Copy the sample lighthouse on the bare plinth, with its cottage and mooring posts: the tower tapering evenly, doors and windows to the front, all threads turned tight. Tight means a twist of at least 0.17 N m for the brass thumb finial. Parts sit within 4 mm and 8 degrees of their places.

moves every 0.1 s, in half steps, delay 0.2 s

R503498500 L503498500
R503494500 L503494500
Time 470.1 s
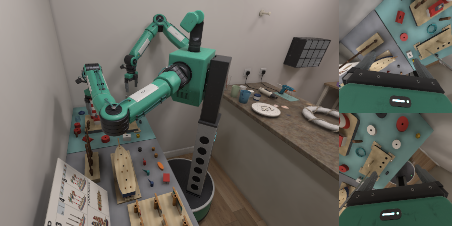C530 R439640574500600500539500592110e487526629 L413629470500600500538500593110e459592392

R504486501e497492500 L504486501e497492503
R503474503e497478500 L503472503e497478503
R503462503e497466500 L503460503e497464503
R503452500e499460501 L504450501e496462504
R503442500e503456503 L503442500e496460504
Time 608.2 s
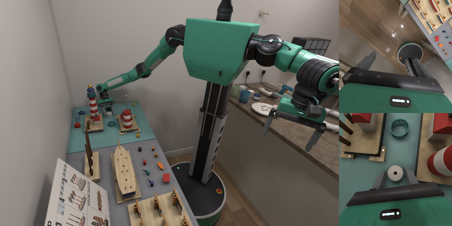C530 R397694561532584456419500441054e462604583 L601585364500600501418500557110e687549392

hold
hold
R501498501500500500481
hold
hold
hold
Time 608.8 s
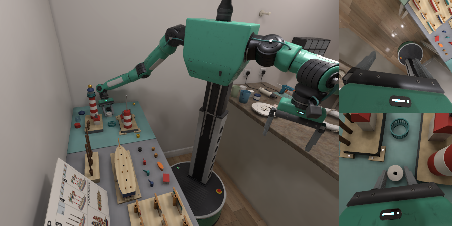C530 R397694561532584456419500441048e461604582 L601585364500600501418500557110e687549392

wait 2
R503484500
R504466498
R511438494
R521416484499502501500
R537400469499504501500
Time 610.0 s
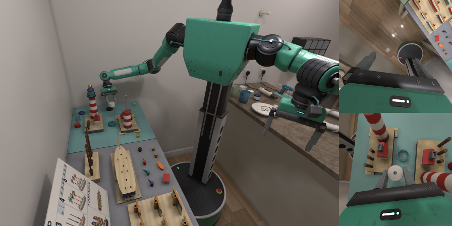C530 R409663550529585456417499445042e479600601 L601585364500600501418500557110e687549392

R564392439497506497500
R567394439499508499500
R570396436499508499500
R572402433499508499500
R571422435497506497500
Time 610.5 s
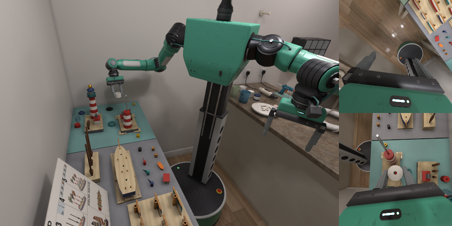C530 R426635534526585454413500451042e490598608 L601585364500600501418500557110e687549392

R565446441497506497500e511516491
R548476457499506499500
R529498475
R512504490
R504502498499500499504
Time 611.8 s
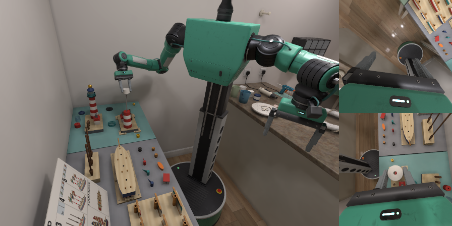C530 R442622519524584451410500456042e494601607 L601585364500600501418500557110e687549392

hold
hold
R500508503
R499516501
R499518499
R499516499
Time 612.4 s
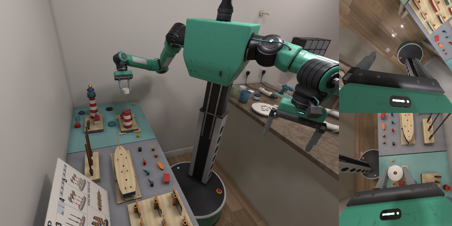C530 R442623519524584451410500456042e494601607 L601585364500600501418500557110e687549392

R499516501
R500516503
R500520503501508501500
R501526501501518501500
R501538501499532501500
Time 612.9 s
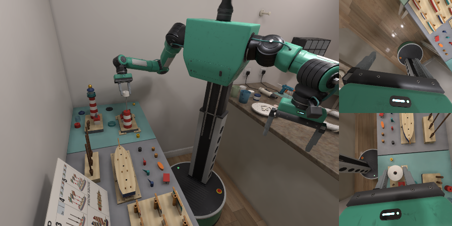C530 R441627519524584451410500456042e495602607 L601585364500600501418500557110e687549392

R500550503499546501500
R500562503500558500500e594540469
R499568501500564500500e602542458
R499568501500562500500e597540451
R500560503500552500500e583532451
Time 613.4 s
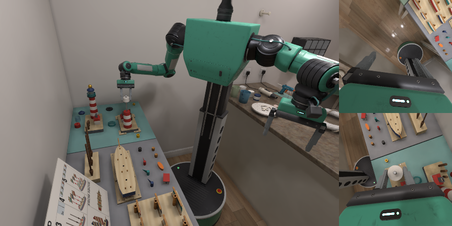C530 R441639519507584446401500487042e510608603 L601585364500600501418500557110e687549392

R500552503500532500500
R500544503500512500500
R502534504
R503520503
R503510503
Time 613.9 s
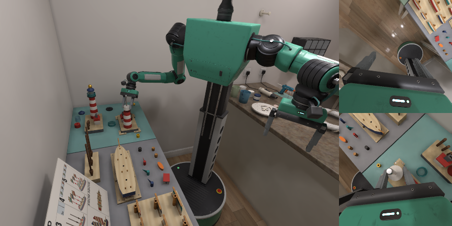C530 R440654519487584447403500524042e528615593 L601585364500600501418500557110e687549392

hold
hold
R503500503500500500512
hold
hold
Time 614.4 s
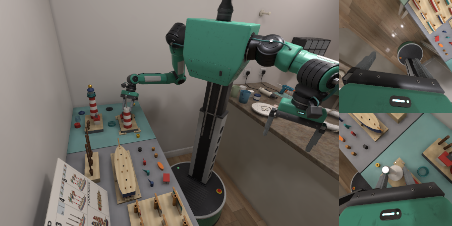C530 R440657519487584447403500524042e529616593 L601585364500600501418500557110e687549392

hold
R497498503500498500500
R497498503500492500500
R499498501500486500500
R501498501500474500500
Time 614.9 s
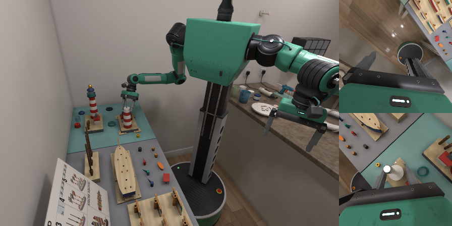C530 R441657519487584447403500523054e529616593 L601585364500600501418500557110e687549392

R503500503500460500500
R503500503500444500500e425478531
R501500501500432500500
R501498501500426500500
R501498501500424500500e393470519
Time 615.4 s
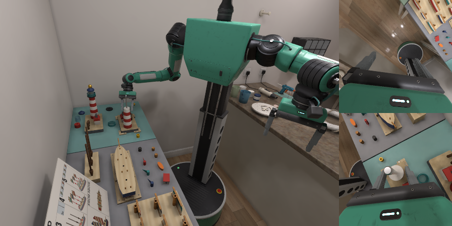C530 R441657519506584446401500489054e518612599 L601585364500600501418500557110e687549392

R503498503500422500500
R503500503501422499500
R504498504501422499500e398472490
R504498504501422501500
R504498504501422501500
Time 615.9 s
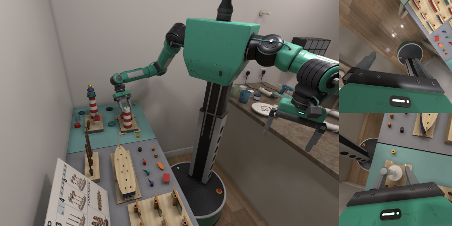C530 R441657519537584460426500433054e491604603 L601585364500600501418500557110e687549392

R503500503500422500500
R501498501500424500500e410460474
R502498504501428501500e413452477
R500498506501440501500
R502498504500452500500e447470478
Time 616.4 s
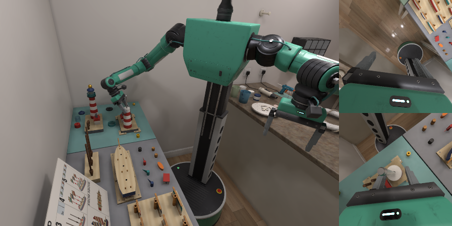C530 R442657520554584493488500401054e467596597 L601585364500600501418500557110e687549392

R501498501500466500500e460472485
R500498503499480501500e470476491
hold
R501498501500498500500
hold
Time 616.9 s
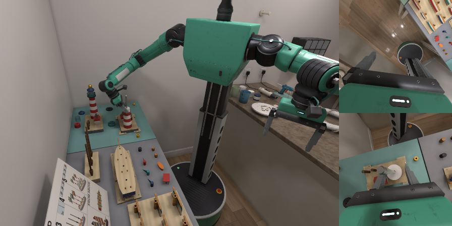C530 R442657520552584515527500404054e453587593 L601585364500600501418500557110e687549392

hold
R501500501500500500481
hold
hold
hold
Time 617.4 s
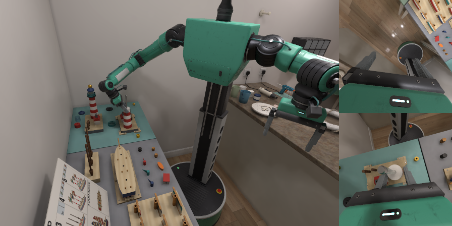C530 R441657521552584516528501404043e453587593 L601585364500600501418500557110e687549392

R503498500497502500500
R501498499497508500500
R501498499499516499504
R503498497500530500500
R503498497499544501500
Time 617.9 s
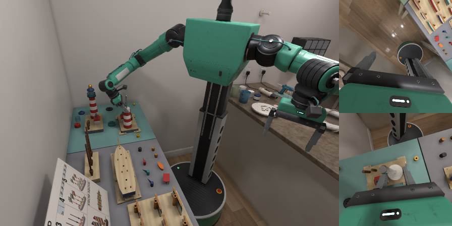C530 R441657521552584514525500403042e453586593 L601585364500600501418500557110e687549392

R503498497497560500500
R500498497499572499500
R500498497500580500500
R499498499500582500500
R499498499500582500500
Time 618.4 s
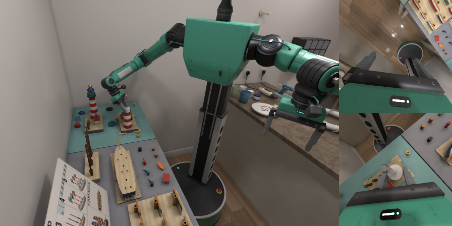C530 R441657520553584487476500403042e462588601 L601585364500600501418500557110e687549392

R497498500500582500500
R497498500500582500500e603532521
R496498502500582500500
R496500502500582500500
R496500504500582500500
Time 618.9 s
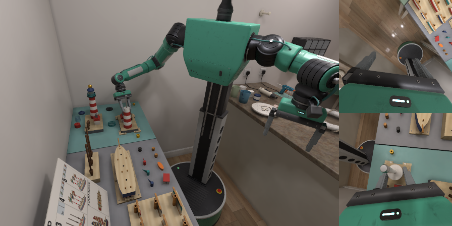C530 R441657520530584455416500445042e486594610 L601585364500600501418500557110e687549392

R497500506500580500500
R497498506500576500500e608540474
R499500507499566499500
R499500507499554499500
R499500507500536500500
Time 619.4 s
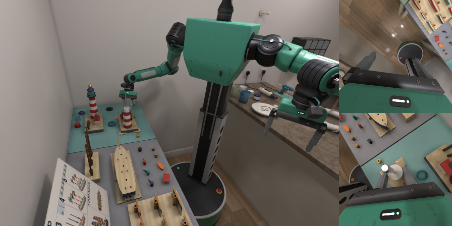C530 R440657520492584447401500514042e513602609 L601585364500600501418500557110e687549392

R500500506500522500500
R500500506500510500500
hold
hold
R500500506501498499512
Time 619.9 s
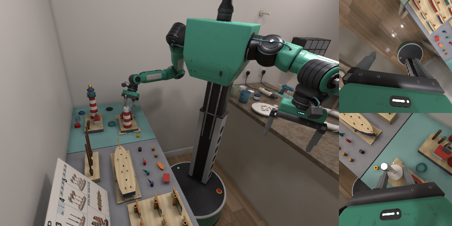C530 R440657520479584449407500538042e526608603 L601585364500600501418500557110e687549392

hold
hold
R501502501500500500500
hold
hold
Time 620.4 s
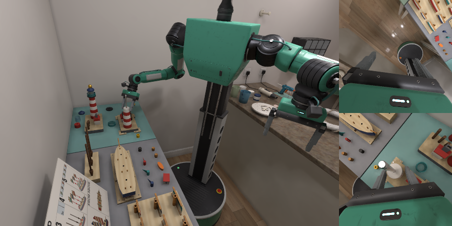C530 R440657521480584450407500538054e526608603 L601585364500600501418500557110e687549392

R501498501
hold
hold
R500500503500500500481
hold
hold
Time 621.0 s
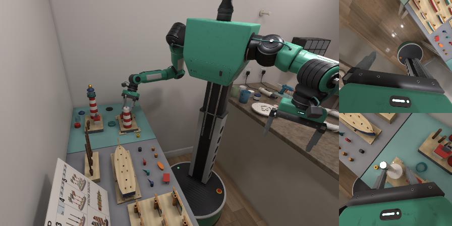C530 R440657520480584450407500538054e526608603 L601585364500600501418500557110e687549392

hold
R501500501500498500500
R501500501500494500500
R500500503500490500500
R500500503500488500500
R499500501500488500500
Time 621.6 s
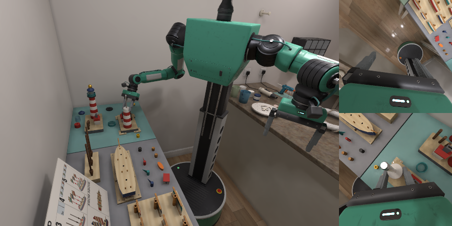C530 R440657520480584449407500536042e525608603 L601585364500600501418500557110e687549392

R500500503500492500500
hold
hold
R500500503500500500512
hold
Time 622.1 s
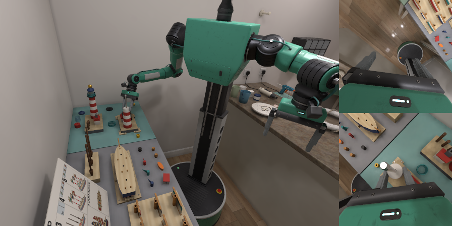C530 R440657520484584448404500529042e522606606 L601585364500600501418500557110e687549392

hold
hold
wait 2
R502492507
R503486514
R508474527
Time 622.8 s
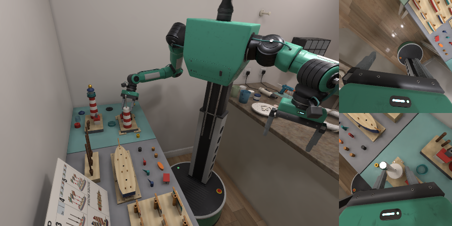C530 R440657520484584448404500529054e522606606 L601585364500600501418500557110e687549392

R511464535
R514456540
R513458539
R510470531
R505482518
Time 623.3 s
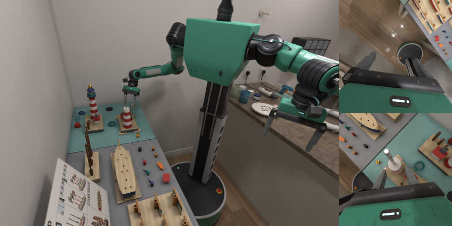C530 R442650527484584448404500529054e525600611 L601585364500600501418500557110e687549392

R502492510
R500496506
hold
hold
hold
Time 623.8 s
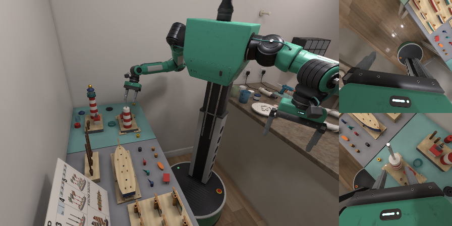C530 R443645531484584448404500529054e527596614 L601585364500600501418500557110e687549392

Re487480518
Re468454538
Re457438547
Re451434544
Re458444534
hold
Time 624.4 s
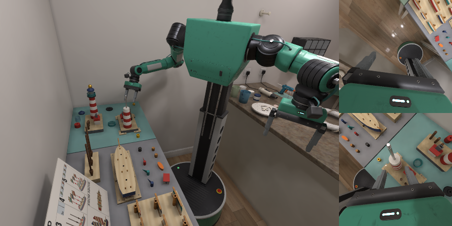C530 R443645531484584448404500529054e522588620 L601585364500600501418500557110e687549392

hold
R490492499499504501500e508520488
R474486498500510500500e516548471
R450474495500522500500e514578450
R426466492500532500500e486578447
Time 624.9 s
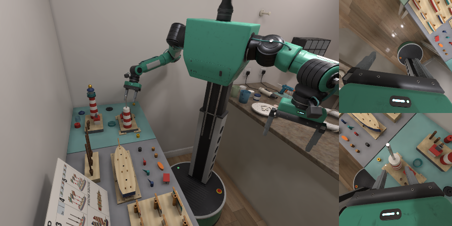C530 R442645531484584448405500530054e517583624 L601585364500600501418500557110e687549392

R399458486500542500500e447566451
R380456485500550500500e420556451
R371462484500556500500
R369472486500558500500
R368480484499558501500
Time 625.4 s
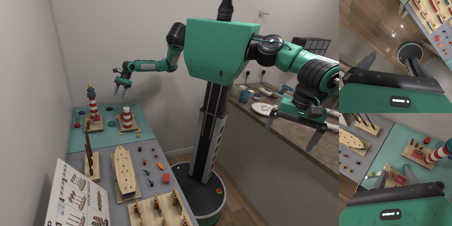C530 R421636528469584456418500557054e509600611 L601585364500600501418500557110e687549392

R366488486499558501500
R368494487500558500500
R371500487500558500500
R372514485501558501500
R379532487501554501504
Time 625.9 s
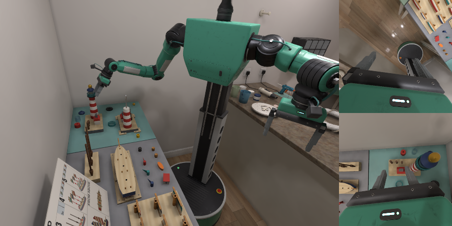C530 R386631523451584477458501591054e483611591 L601585364500600501418500557110e687549392

R399562489500546500500
R423592492499536501506
R456616495501520501500
R480628498501510501503
R494632500
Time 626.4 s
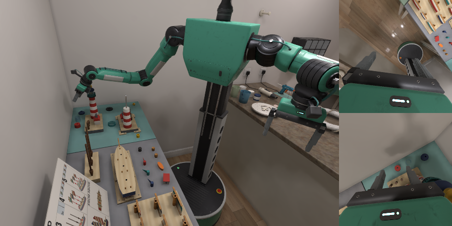C530 R359641519446584499499501600061e465614567 L601585364500600501418500557110e687549392

R499630501
R497618500500500500500
R492598500
R492570500
R494544503500498500503
